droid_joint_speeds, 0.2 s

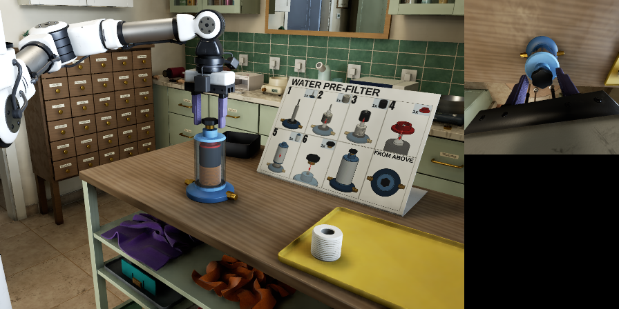R joints -34 102 81 103 76 96 -70, 702 -155 1071, 0 0 -100, 1 -100 0, 56. Torso joints 684. Camera -143 -632 1314, 85 42 -32, 44 -90 1

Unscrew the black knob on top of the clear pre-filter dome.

[0.03, -0.16, -0.13, 0.00, 0.13, 0.16, 1.97, 0.49, 0.001]
